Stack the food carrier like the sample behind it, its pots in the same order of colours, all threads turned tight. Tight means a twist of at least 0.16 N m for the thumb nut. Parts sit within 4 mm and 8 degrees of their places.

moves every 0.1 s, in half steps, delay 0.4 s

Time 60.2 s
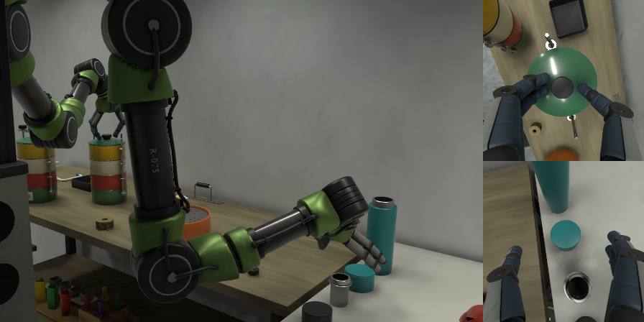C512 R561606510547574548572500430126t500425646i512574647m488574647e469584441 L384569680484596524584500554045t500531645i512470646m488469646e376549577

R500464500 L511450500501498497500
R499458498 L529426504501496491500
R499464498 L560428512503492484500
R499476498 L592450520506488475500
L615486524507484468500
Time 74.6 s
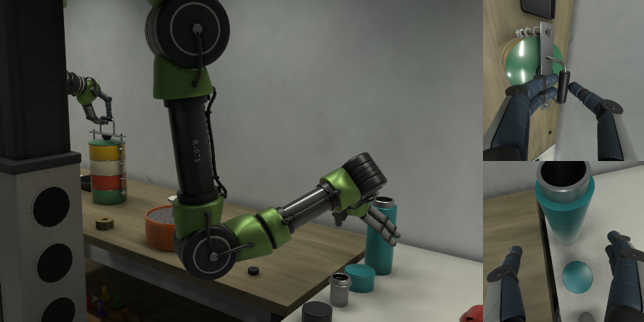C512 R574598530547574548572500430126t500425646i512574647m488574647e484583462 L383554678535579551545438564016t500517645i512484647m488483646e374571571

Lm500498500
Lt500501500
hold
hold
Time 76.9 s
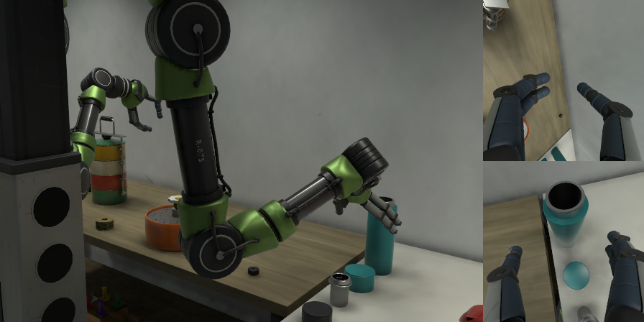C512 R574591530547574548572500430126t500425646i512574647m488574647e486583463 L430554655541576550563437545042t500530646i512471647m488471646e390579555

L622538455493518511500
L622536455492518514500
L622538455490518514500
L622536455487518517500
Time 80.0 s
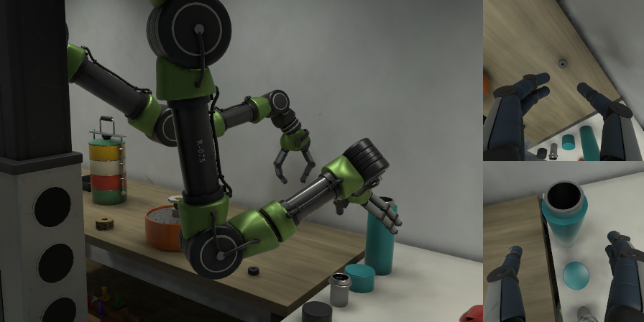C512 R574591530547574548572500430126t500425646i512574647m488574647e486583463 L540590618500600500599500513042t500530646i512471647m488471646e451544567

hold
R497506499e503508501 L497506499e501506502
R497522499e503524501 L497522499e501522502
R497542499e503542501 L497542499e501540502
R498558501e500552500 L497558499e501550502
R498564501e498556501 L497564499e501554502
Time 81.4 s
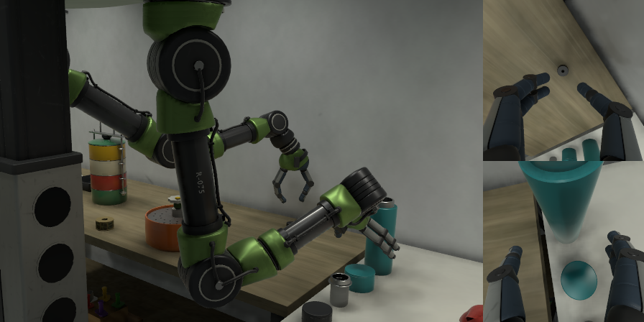C512 R574607530547574548572500430126t500425646i512574647m488574647e486598463 L540605618500600500599500513042t500530646i512471647m488471646e451559567

hold
L497514499t500502500i500498500m500498500
L497530499
L497542499
L497540499
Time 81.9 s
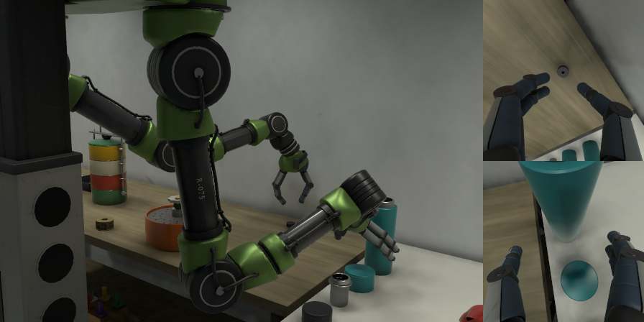C512 R574607530547574548572500430126t500425646i512574647m488574647e486599463 L540606618500600500599500513042t500530646i512471647m488471646e451560567

L497528499
L497514499499498498500
hold
hold
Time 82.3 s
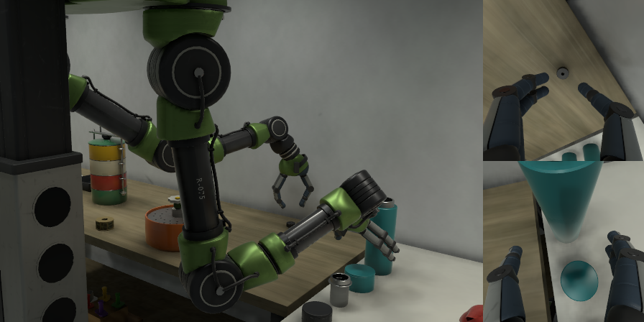C512 R574607530547574548572500430126t500425646i512574647m488574647e486599463 L540610618500600500599500513045t500532646i512470647m488470646e451561567

hold
L496510499i500501500
L497524499t500496499i500503499m500502500
L496542499t500497500i500504500m500503500
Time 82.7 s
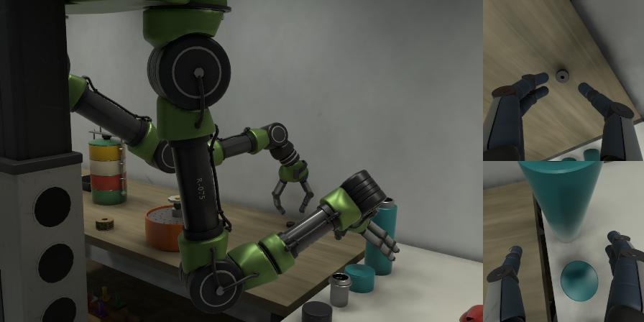C512 R574607530547574548572500430126t500425646i512574647m488574647e486599463 L540614618500600500599500514045t500532645i512469647m488470646e451561567

L497550499t500495500i500504500m500504500
L497548499t500499500i500501500m500501500
L497540499t500494499i500505499m500504499
L496524499t500499500i500501500m500501500
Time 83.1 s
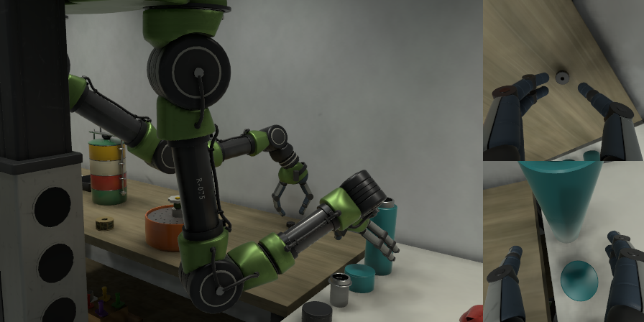C512 R574607530547574548572500430126t500425646i512574647m488574647e486599463 L540616618500600500599500514043t500530645i512471646m488470646e450561567

Lt500495499i500504499m500504499
Lt500499500i500500501m500500501
Lt500497501i500503501m500502501
L497498499t500490501i500511501m500510501
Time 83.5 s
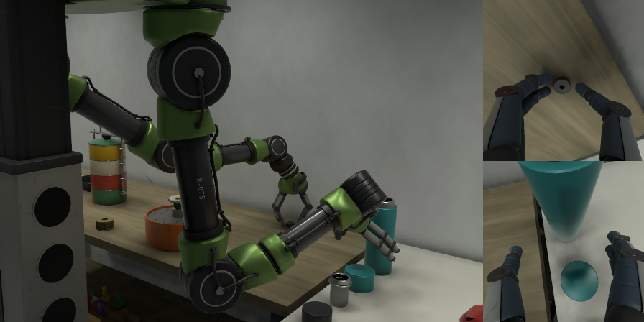C512 R574607530547574548572500430126t500425646i512574647m488574647e486599463 L540624618500600500599500514035t500526645i512475646m488474646e451561567

Lt500489501i500512500m500512500
Lt500495500i500506500m500511500
Lt500498499m500502499
Lt500494497i500503498m500505498
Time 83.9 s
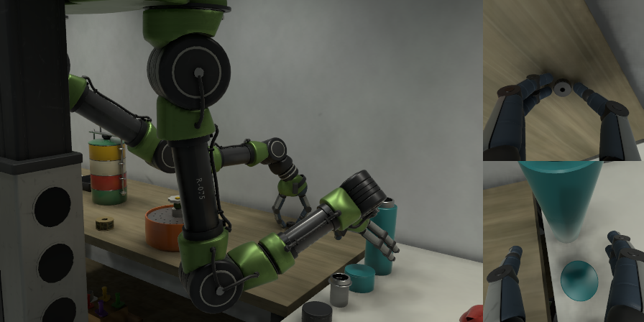C512 R574607530547574548572500430126t500425646i512574647m488574647e486599463 L540625618500600500599500514030t500523645i512476647m488475647e451561567

Lt500489496i500506498m500507497
Lt500487495i500508497m500510496
hold
Lt500489496i500508497m500511496
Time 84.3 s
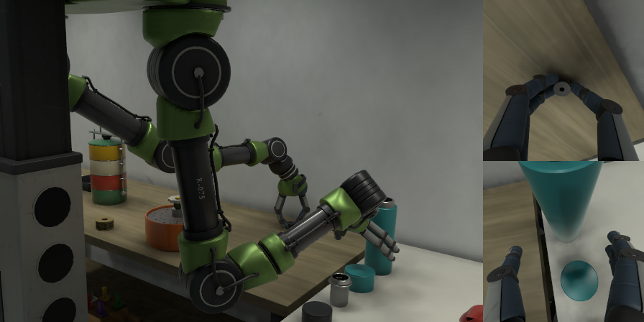C512 R574607530547574548572500430126t500425646i512574647m488574647e486599463 L540625618500600500599500514019t500518646i512484647m488481648e451561567

hold
hold
R497494499 L497494499
R497486499e503488501 L497486499e503484501
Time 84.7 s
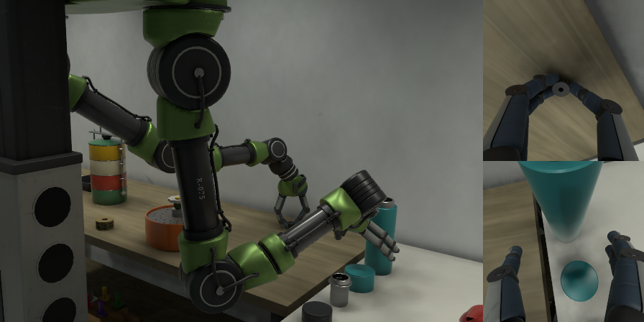C512 R574607530547574548572500430126t500425646i512574647m488574647e486599463 L540625618500600500599500514016t500516645i512484647m488481647e451561567

R498472501e503474501 L497472499e503470501
R498456501e503458501 L497456499e503454501
R497442499e505450502 L497442499e503446501
R497436499e505446502 L496436499e503444501
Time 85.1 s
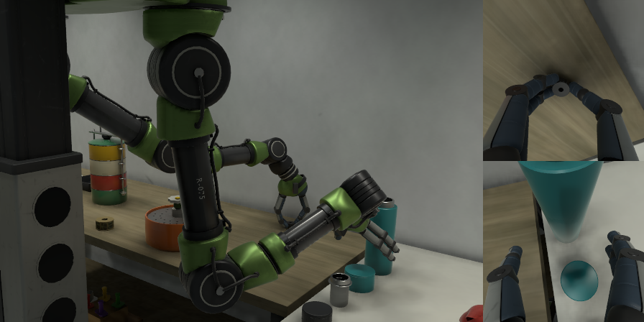C512 R574607530547574548572500430126t500425646i512574647m488574647e486599463 L540625618500600500599500514016t500516645i512485647m488481647e451561567

R497434499e505446502 L496434499e503442501
R498438501e505444502 L496438499e503442501
R498442501e503444501 L497442499e503440501
R496444499e503444501 L497444499e503440501
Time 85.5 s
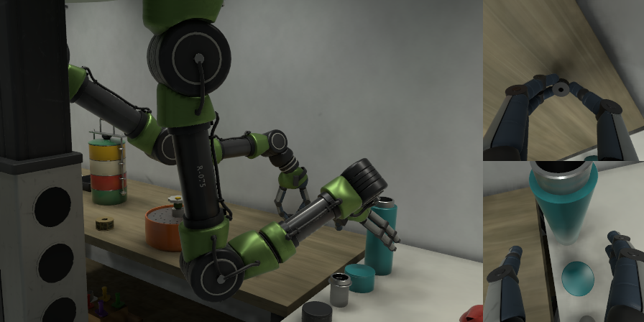C512 R574600530547574548572500430126t500425646i512574647m488574647e486594463 L540617618500600500599500514016t500516645i512485647m488481647e451556567

R496444499e501446502 L497444499e503440501
R496444499e503446501 L497444499e503442501
R497446499e503446501 L496444499e503442501
R497448499e503446501 L496446499e503442501
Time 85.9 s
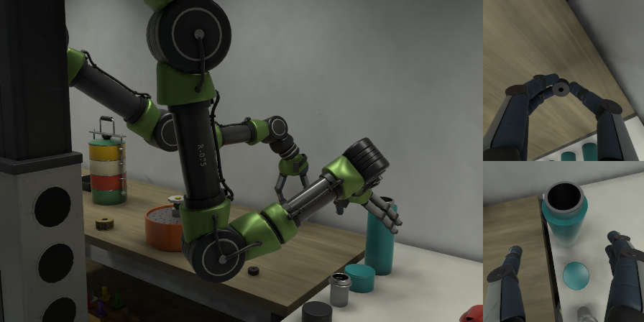C512 R574590530547574548572500430126t500425646i512574647m488574647e487585463 L540608618500600500599500514016t500516645i512485647m488481647e450547567

R497448499e503446501 L496446499e503442501
R497446499e503446501 L497446499e503442501
R497444499e503446501 L497446499e503442501
R497448499e500446500 L497450499e503440503
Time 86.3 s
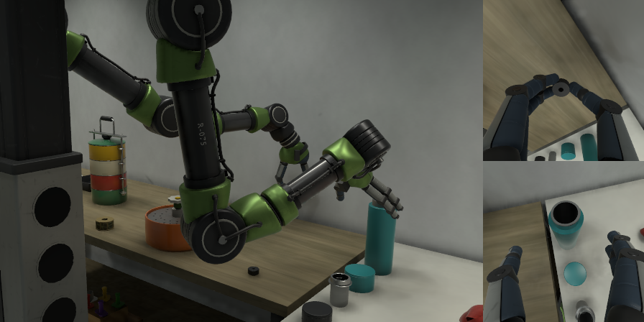C512 R574581530547574548572500430126t500425646i512574647m488574647e487576463 L540598618500600500599500514016t500516645i512485647m488481647e451538567

R498460501e497448499 L496460499e503442503
R496476501 L496474499
hold
hold
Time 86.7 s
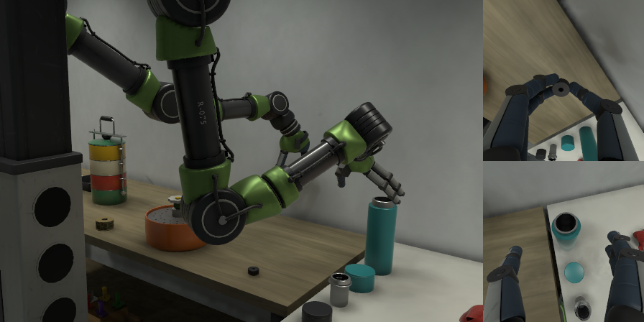C512 R574572530547574548572500430126t500425646i512574647m488574647e487567463 L540590618500600500599500514016t500516645i512485647m488481647e451529567

R497496499
hold
hold
hold
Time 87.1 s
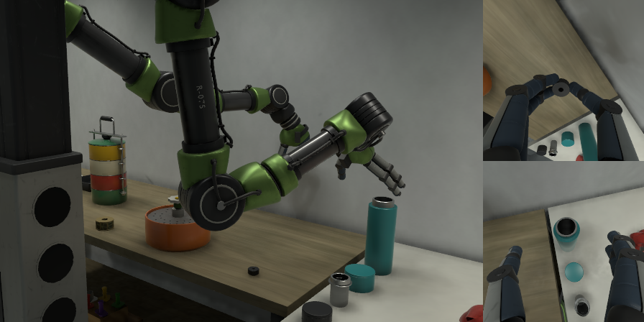C512 R574569530547574548572500430126t500425646i512574647m488574647e486561463 L540586618500600500599500514016t500516645i512485647m488481647e451522567

B500502500
B500510500
B500522500
B500535499
B500547499
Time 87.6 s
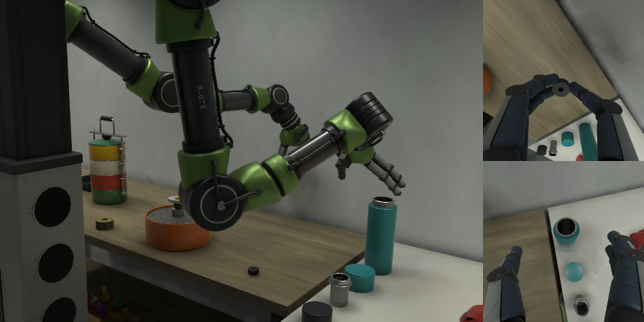C512 R574569530547574548572500430126t500425646i512574647m488574647e486561463 L540586618500600500599500514016t500516645i512485647m488481647e451522567

B500556499
B500562499
B500565499
B500565499
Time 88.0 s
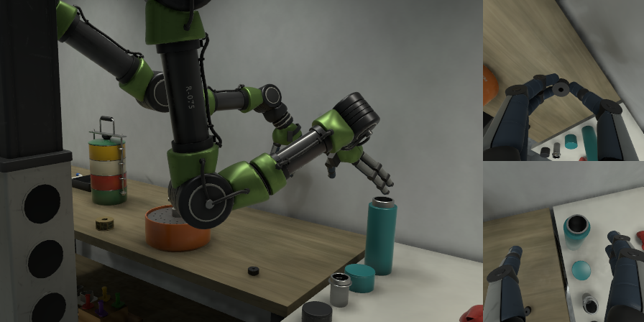C512 R567569536547574548571501430126t500425646i512574647m488574647e479561467 L533586623500600500599500514016t500516645i512485647m488481647e444523572

B500561499
B500555499
B500547499
L500498496 B501536499
